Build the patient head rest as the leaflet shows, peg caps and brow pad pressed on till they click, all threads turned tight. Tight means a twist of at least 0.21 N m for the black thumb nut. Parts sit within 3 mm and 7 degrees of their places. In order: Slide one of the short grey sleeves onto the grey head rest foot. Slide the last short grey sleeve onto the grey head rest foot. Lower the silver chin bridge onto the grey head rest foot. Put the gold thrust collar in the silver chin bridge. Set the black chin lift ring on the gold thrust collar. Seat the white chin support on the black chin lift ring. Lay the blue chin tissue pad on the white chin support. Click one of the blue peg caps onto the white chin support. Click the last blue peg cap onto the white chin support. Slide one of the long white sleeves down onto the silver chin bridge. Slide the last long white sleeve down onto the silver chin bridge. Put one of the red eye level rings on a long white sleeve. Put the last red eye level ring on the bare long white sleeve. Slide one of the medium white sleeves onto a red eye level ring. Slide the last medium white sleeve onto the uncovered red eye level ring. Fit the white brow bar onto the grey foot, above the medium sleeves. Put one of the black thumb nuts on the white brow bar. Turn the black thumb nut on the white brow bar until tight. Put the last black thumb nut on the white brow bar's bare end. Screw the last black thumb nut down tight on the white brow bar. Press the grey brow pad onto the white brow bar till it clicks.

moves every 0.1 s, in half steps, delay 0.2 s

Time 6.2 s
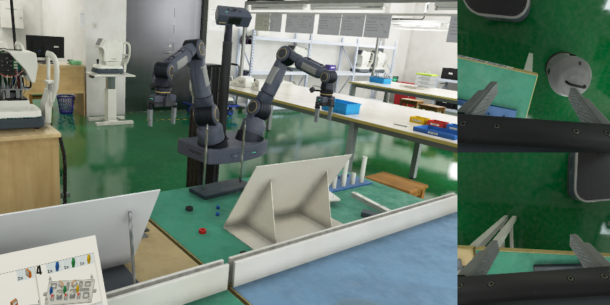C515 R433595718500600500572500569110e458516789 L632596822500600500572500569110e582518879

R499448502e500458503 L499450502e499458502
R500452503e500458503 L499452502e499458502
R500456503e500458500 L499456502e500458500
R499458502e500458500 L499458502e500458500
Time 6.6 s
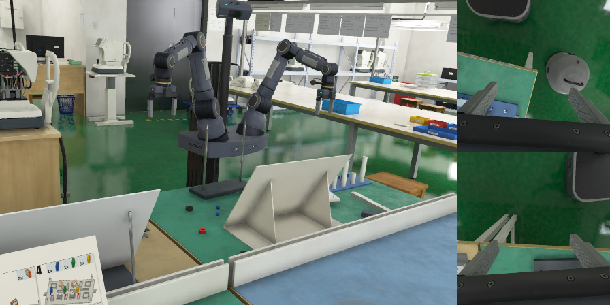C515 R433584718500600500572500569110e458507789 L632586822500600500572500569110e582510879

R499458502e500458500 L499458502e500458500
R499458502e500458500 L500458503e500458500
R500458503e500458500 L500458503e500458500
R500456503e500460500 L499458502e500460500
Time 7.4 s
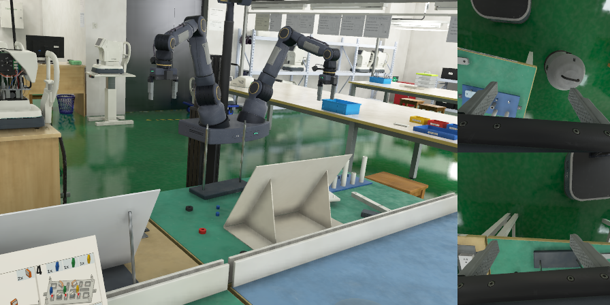C515 R433566718500600500572500569110e458489789 L632568822500600500572500569110e582492879

R500466503e501460498 L499466502e501460498
R499474502e500464497 L499476502e501464498
L497488503
R499496502
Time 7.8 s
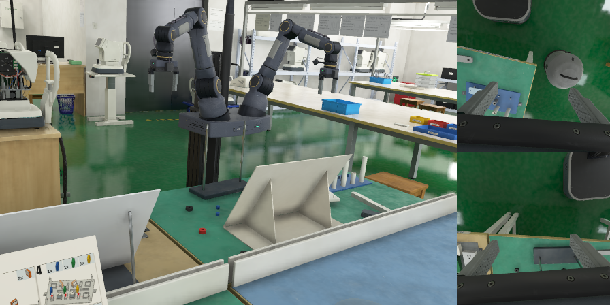C515 R433558718500600500572500569110e458480789 L632560822500600500572500569110e582483879

L500498503
hold
hold
hold
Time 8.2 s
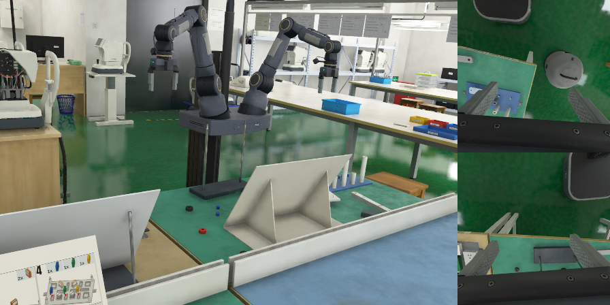C515 R433558718500600500572500569110e458477789 L632559822500600500572500569110e582480879

B503497497
B508491491
B515483484
B521474476
L498498493 B526468470
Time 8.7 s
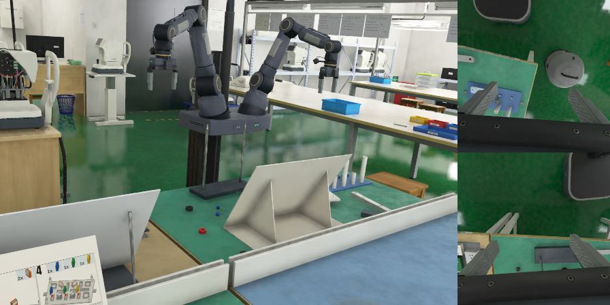C515 R431557717500600500573500568110e457477787 L632559819500600500573500568110e582480876

B531462464
B536457459
B539452455
B541449452
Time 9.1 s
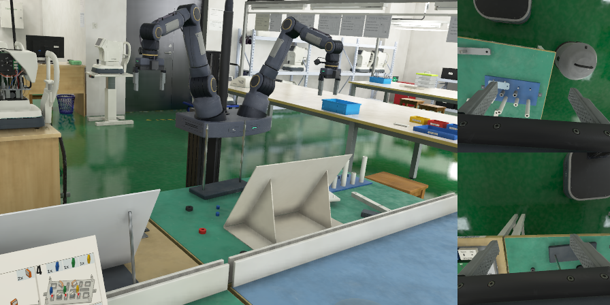C515 R418557706500600500579500562110e449477774 L626559790500600500579500562110e582480851

B542447451
B542447451
B541448451
R499498504 B540451453
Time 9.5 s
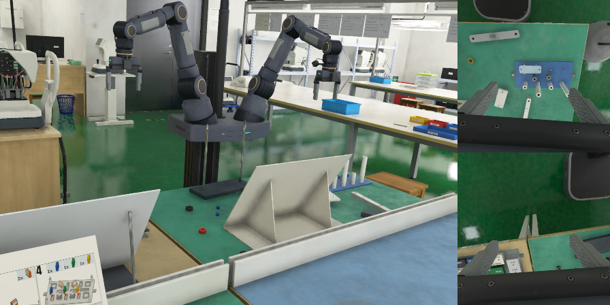C515 R394558692500600500587500550110e435477755 L612559745500600500587500550110e577480812

B537455458
B533459462
B528465467
B523473474
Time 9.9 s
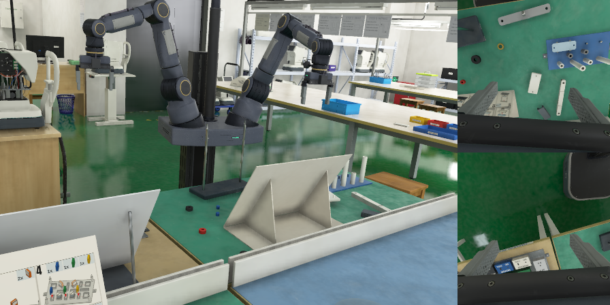C515 R368558682500600500593500537110e418477738 L592559703500600500593500537110e567480775

B517480481
B510488488
hold
hold
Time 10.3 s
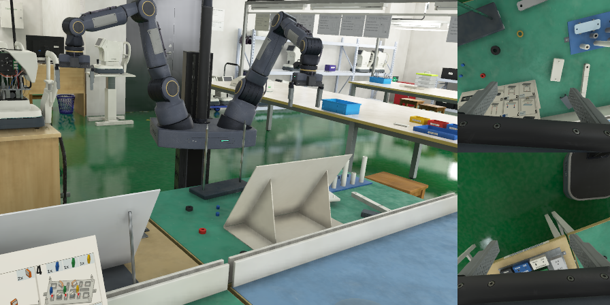C515 R353558677501600500596499529110e407477730 L577559680500600501596500529110e559480754

hold
hold
hold
hold
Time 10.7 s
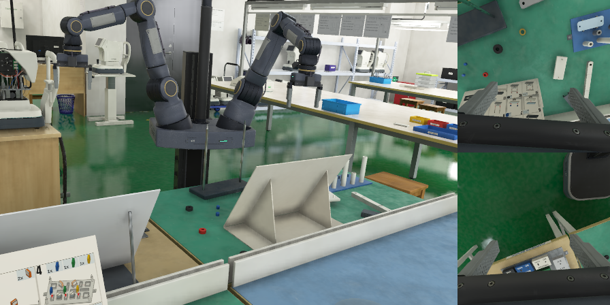C515 R352557678500600500596500529110e406477729 L576559679500600500596500529110e558480752

hold
L500500503500500500460
L500500503502494501460
L502502504502488501460
L505508509504478501500
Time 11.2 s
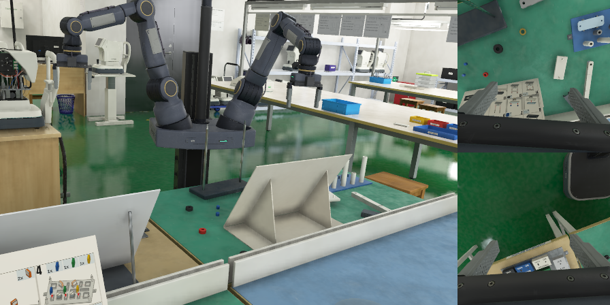C515 R351558677500600500596500529110e406477729 L576559678500600500596500528110e558480752

L507512513507468503460
L510516516509464505460
L514518521509464505466
L515520525508464506500
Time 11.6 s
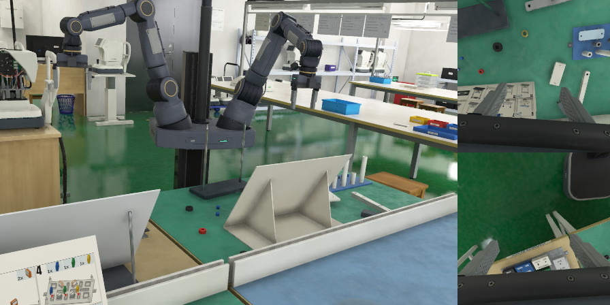C515 R351558677500600500596500529110e406477729 L577561680498600504590500544074e558481750

L517522527508464506500
L519526531508464506500
L522528533505464507500
L524530537505462507500
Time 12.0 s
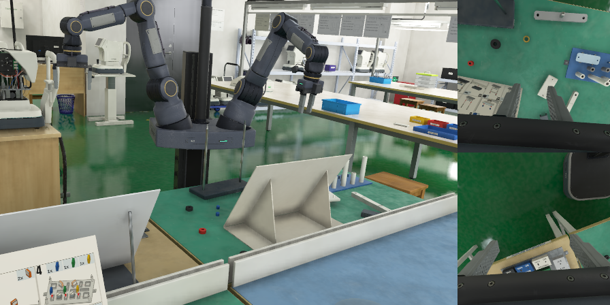C515 R351557677500600500596500529110e406477729 L580566684492599509574500567040e559481748

L527532540505462507500
L529536544505464509500
L532536546505464509500
L536538550504462508500
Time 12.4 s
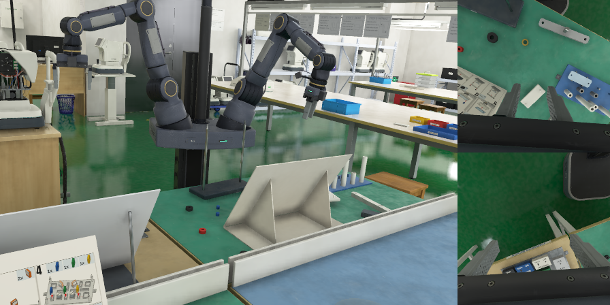C515 R351557677500600500596500529110e406477729 L585573692484598510553500585040e561482748

L535540552501464508500
L538544554502464510500
L543546558502464510500
L545546559501464508500
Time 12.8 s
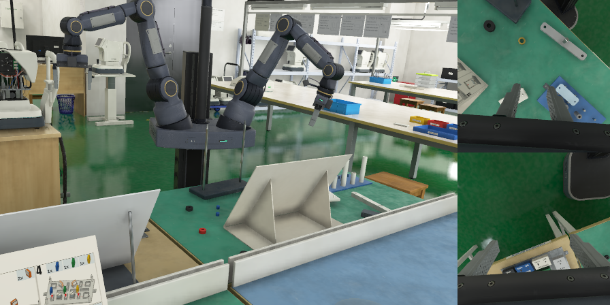C515 R351557677500600500596500529110e406477729 L593581702475596507527500596040e564484748

L545548565501462508500
L546550563498464509500
L546550563498464509500
L545548559498464509500
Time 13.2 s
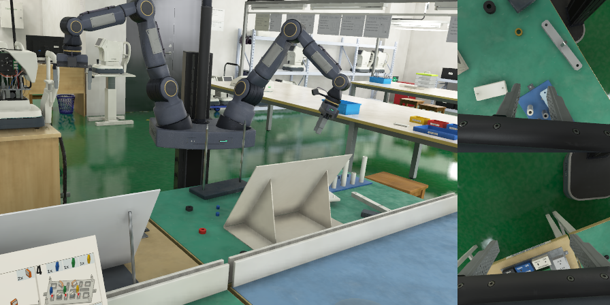C515 R352557677500600500596500529110e406477729 L602592715467594500499500600040e570487747

L544546554498464509500
L542544550498462509500
L537542543497464507500
L534540541497464507500
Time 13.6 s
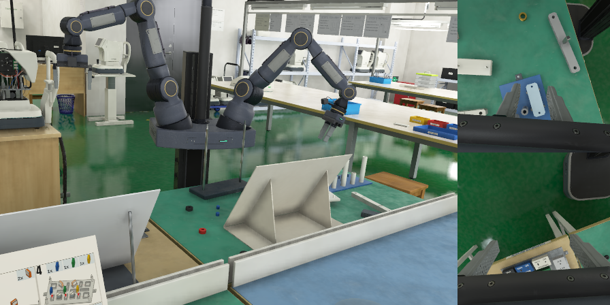C515 R352557677500600500596500529110e406477729 L613603727461591488472500596040e580495746

L534538538495464509500
L535536533494464508500
L534536531495462506500
L530534527493462505500
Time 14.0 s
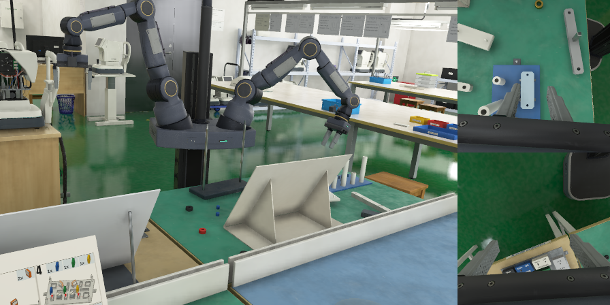C515 R352557677500600500596500529110e406477729 L621612736460588475446500584040e590504748

L528534526493462505500
L528532523493464505500
L529532521491464505500
L527530517491464505500
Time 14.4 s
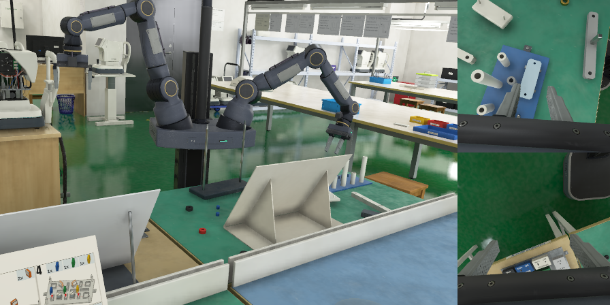C515 R352557677500600500596500529110e406477729 L628620742465585460425500566040e597512752

L527528514492464504500
L524526512492462504500
L524526512490462502500
L522524510492464501500
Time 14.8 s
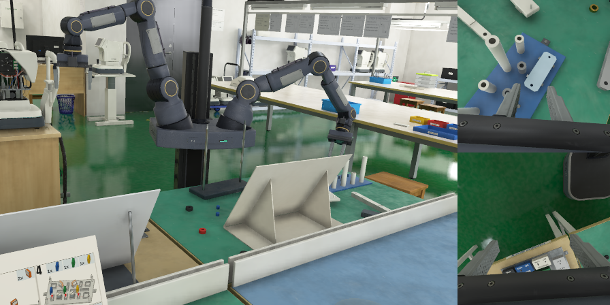C515 R352557677500600500596500529110e406477729 L634627746474580446410500543040e602520758

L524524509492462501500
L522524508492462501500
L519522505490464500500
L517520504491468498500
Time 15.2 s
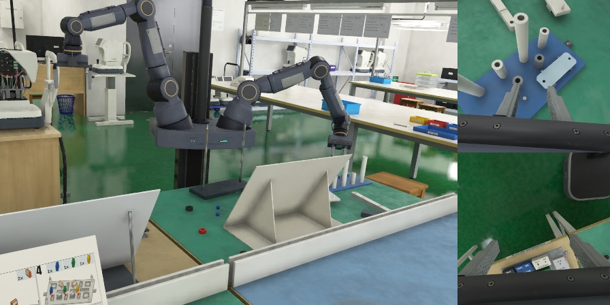C515 R352557677500600500596500529110e406477729 L640633748490576436401500515040e604525764

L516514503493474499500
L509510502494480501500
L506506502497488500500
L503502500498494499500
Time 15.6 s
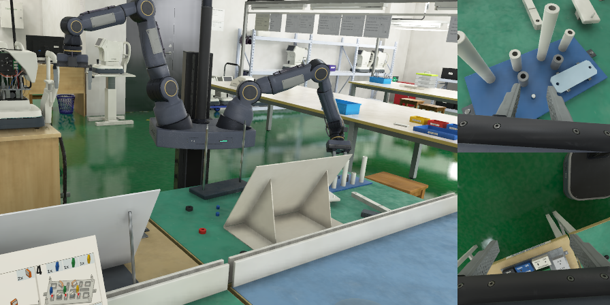C515 R352557677500600500596500529110e406477729 L644637749506572430400500491040e605529768

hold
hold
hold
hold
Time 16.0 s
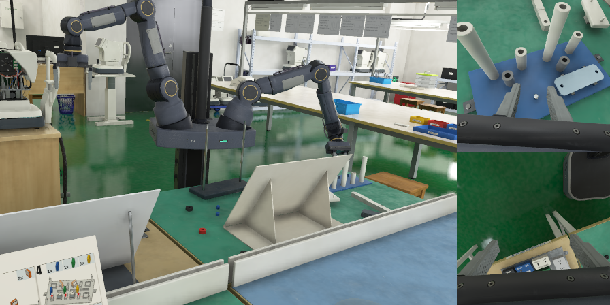C515 R352557677500600500596500529110e406477729 L645638749510571430401500485040e606529769

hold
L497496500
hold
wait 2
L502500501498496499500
